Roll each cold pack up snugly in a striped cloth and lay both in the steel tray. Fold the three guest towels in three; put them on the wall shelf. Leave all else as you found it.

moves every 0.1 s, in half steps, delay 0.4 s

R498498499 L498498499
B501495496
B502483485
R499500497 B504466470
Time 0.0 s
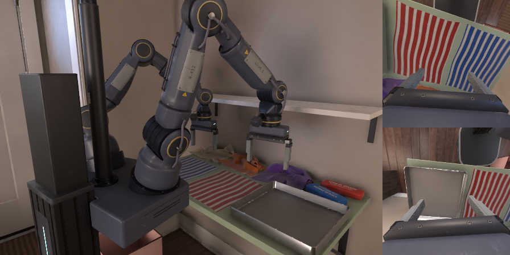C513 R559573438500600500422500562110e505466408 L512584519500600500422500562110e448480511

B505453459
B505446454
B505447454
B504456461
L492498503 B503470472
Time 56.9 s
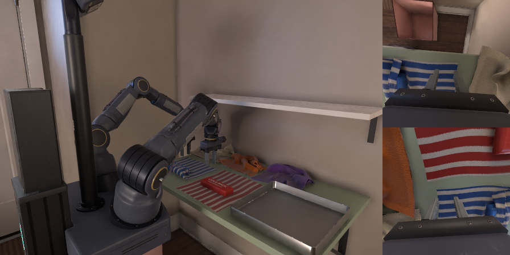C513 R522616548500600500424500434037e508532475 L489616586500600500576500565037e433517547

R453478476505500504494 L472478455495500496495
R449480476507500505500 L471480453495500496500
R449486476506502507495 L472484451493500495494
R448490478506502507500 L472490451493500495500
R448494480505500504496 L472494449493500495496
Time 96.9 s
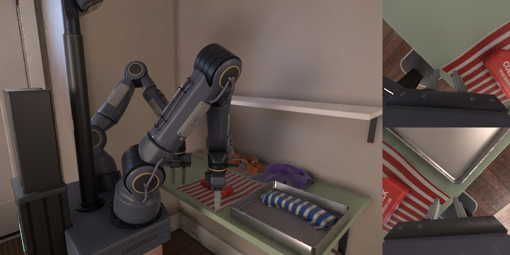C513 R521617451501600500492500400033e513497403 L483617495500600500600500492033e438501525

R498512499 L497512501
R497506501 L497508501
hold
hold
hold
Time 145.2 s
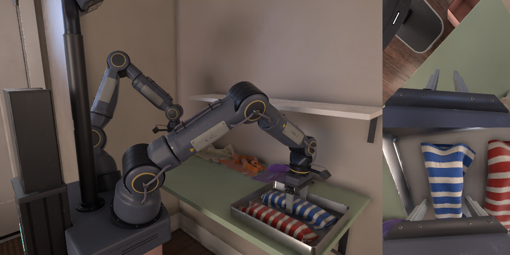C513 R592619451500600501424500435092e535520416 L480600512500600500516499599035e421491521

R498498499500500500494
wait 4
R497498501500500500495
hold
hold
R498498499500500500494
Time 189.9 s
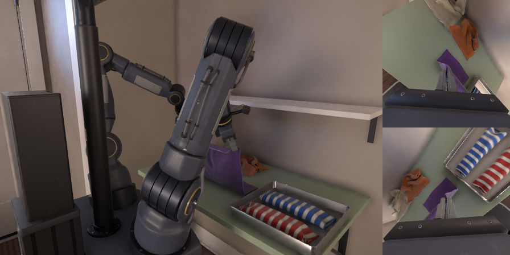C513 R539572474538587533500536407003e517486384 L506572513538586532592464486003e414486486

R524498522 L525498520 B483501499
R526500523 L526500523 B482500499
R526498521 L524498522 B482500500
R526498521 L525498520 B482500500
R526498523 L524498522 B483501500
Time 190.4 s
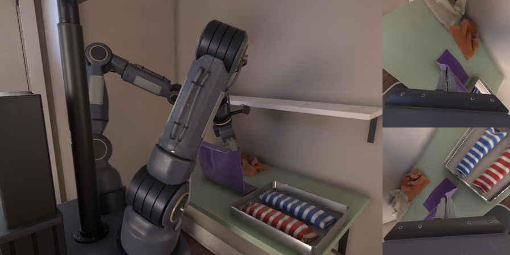C513 R539571474538586533500536407003e513488384 L506572513538586532592464486003e413487484

R525498520 L524498522 B483500500
R523498519 L523498519 B484500500
R523500519 L523500517 B484500500
R521498517 L521498517 B485501500
R521498519 L521500519 B485500500
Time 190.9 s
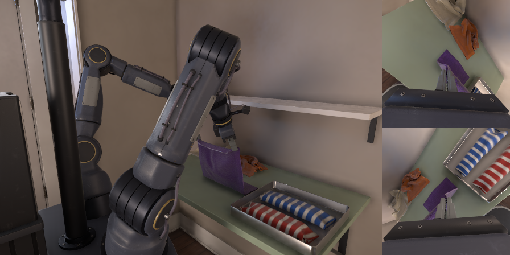C513 R539571474538586533500536407003e510490383 L506572513539586532592464486003e413489482

R520498516 L519498518 B486500499
R518498515 L518498515 B487500499
R518498513 L518498515 B487500500
R514498514500498500500 L514498514 B488500500
R513498511 L513498511 B489500500
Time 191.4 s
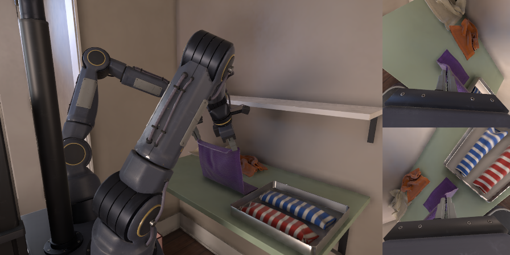C513 R539571474538586533500536407003e506493382 L506572513539586532592464486003e412491480

R513498511 L514496509 B491501500
R512500509 L512498509500498500500 B492500500
R510498508 L508500507 B494500500
R507498505 L507498505 B495500500
R506498502 L505498504 B496500500
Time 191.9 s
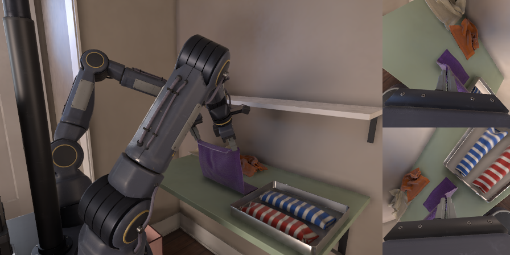C513 R539571474538587533500536407003e504495381 L505572513539586532592464486003e411493478

R504498501 L503498503 B496500500
R502498501
L501498498
hold
hold
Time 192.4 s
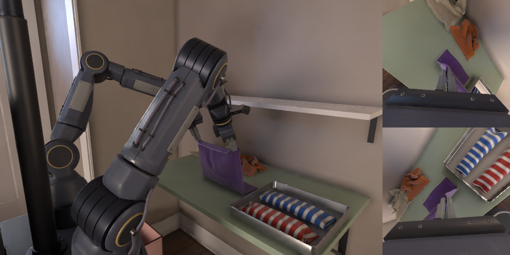C513 R539571474538586533500536407003e502497381 L505572513538586532592464487003e411495477

hold
hold
hold
hold
hold
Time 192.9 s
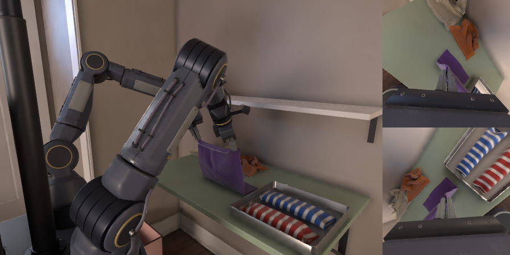C513 R539572474538587533500536407003e502497381 L506572513538586533592464487003e411495477

hold
hold
hold
hold
hold
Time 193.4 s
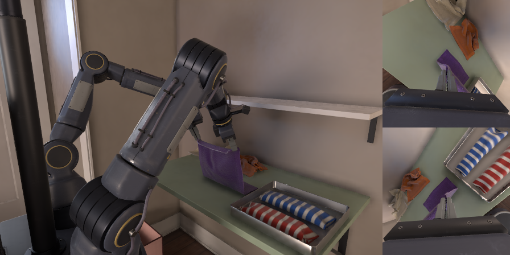C513 R539572474538586533500536407003e502497381 L506572513538586533592464487003e411495477

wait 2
R495502496 L495502496
R492508493499500502500 L492508493499500502500
R486514486497500503500 L486514486497500503500
R482520480494500504500 L480520480495500507500
R473526475493500506500 L473526475495500509500
R470530472493500508500 L469530473495500509500
R468532471493500508500 L468532471493500508500
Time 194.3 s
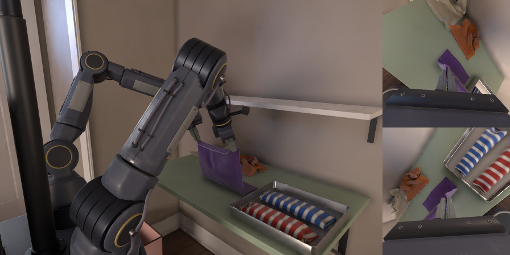C513 R538572474537587533500535407003e502497381 L505573513538587532592464487003e411495477

R468530471493500508500 L468530471493500508500
R468528471493500508500 L466528470493500508500
R468528471493500508500 L466526472495500509500
R466528470493502508500 L466528470495500509500
R464526469493502508500 L466528470492500510500
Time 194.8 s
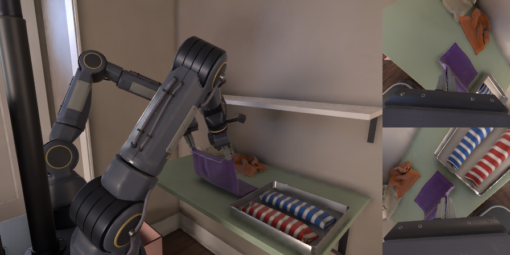C513 R532580468532590528498530405003e502496380 L498580507533590528594469488003e409494476

R464526469492500510500 L464526469492500510500
R464526469492498510500 L464524469492500510500
R465526468491500512500 L465524468491500512500
R465522468491500512500 L463524467491500512500
R465522468490500509500 L463522469491500512500
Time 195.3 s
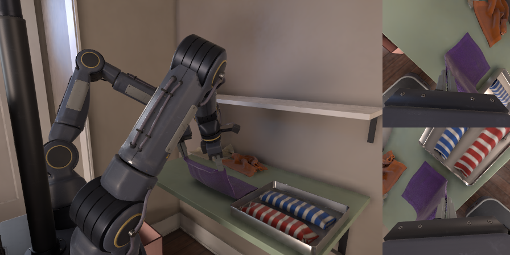C513 R524587460526594522495524403003e501496378 L490588499526594522597476490003e407493476

R463522467490500509500 L463520469490498509500
R466520470492500510500 L466520470492500510500
R471516474493500508500 L471516474493500508500
R479510481493500506500 L480510480495500507500
R485506488 L485506488
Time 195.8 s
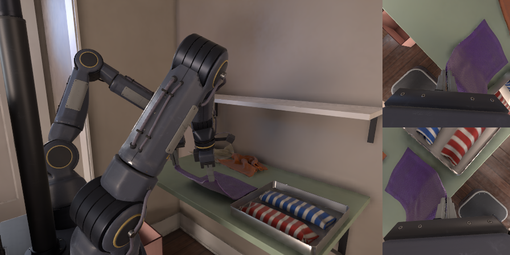C513 R515594452517597515494516401003e502496377 L481594492517597515598484491003e406493476

R492502493 L492502493499500502500
hold
hold
hold
hold
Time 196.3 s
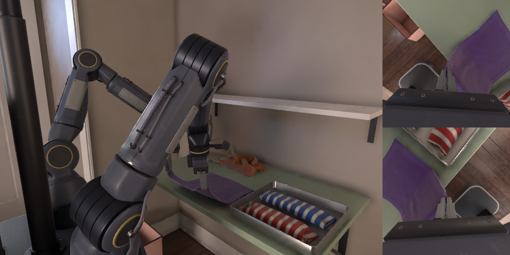C513 R508598447511599509493510401003e502496377 L474598486511599510599490492003e405493476

L498500499
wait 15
R497502497 L497500497
R492504493499500502500 L492504493499500502500
R485510488 L487510489
R480516484497500501500 L480516484497500503500
R477520481497500503500 L475520480
R474522477 L474524477497500503500
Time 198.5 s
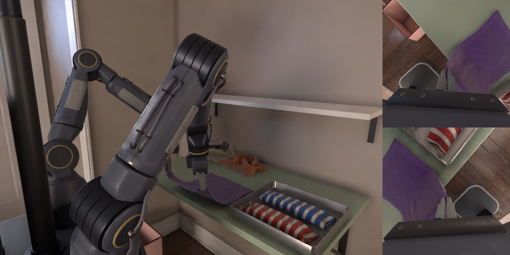C513 R508599446511599509493510401003e502496377 L474598486511599509599490492003e405493476

R474524473497500503500 L473524475499500504500
R473524475497500503500 L472524477499500504500
R474522477 L474522479499500504500
R479518481499500504500 L479518481497500503500
R484512485 L484512485
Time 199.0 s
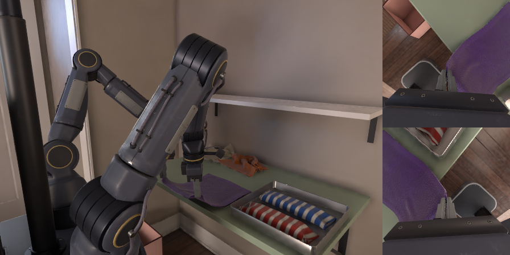C513 R502604442509599508493508401003e502495377 L469604481509599507599492492003e405493476

R488508491 L489508489
hold
R497500497
hold
hold
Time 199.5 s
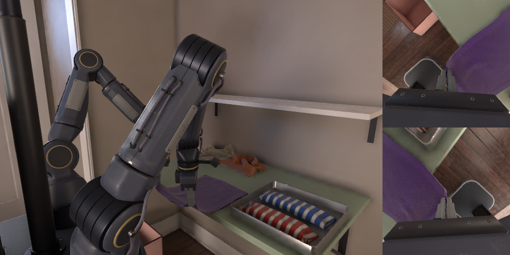C513 R497609437506600506493506400003e502496378 L463609477507600505600494493003e406493476

hold
R496498494 L493498495
R491498490497500501500 L488498491499500502500
R487498489 L488496487499500504500
R489496489495500502500 L489494489498500506500
R500484500493502506500 L500486500495500507500
R513476511493502508500 L513476511493500508500
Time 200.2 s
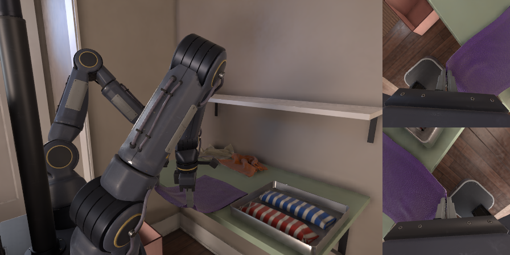C513 R496609437506600506493506400003e501495378 L462609476506600505600494493003e406493475

R521474517492500510500 L521474517490500509500
R525476520492500510500 L525476520492500510500
R525480520492500510500 L525480520492500510500
R525482520490500509500 L525482520492500510500
R526486523490500509500 L524486522491500512500
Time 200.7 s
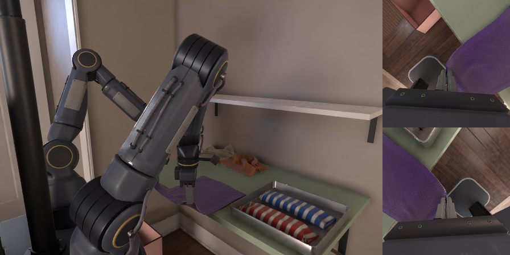C513 R497605437501600501492501400003e502496377 L463605476501600501600499493003e405493476

R526492523489500511500 L526490523491500512500
R528496523491500512500 L528496523491500512500
R528498521492500510500 L528500523492500510500
R528500521492500510500 L526502523492500510500
R526502523489500511500 L526502523491500512500
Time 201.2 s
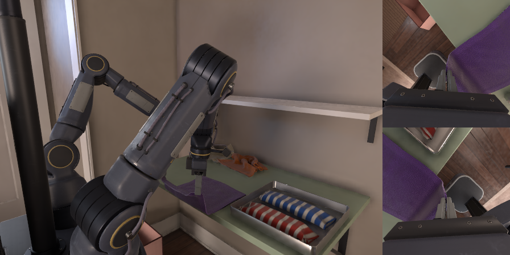C513 R504601443492599493493492401003e507500380 L470601482492599493599508492003e410497480

R524506522489500511500 L526504523491500512500
R525508520489500511500 L524506522489500511500
R525512518489500511500 L523512519489500511500
R523516519489500511500 L521516519491500512500
R521522519489500511500 L521522519491500512500
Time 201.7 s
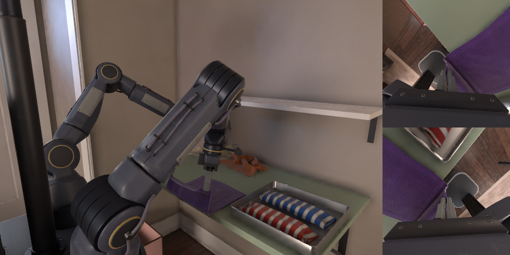C513 R511601449482597484494483402003e513508387 L477601488482597485598517491003e419504485

R520524516489500511500 L521524519491500512500
R518526513492500510500 L520526516491500512500
R518526513493500508500 L517526513492500510500
R517528513493500508500 L515528512493500508500
R513530511493500508500 L513530511493500508500
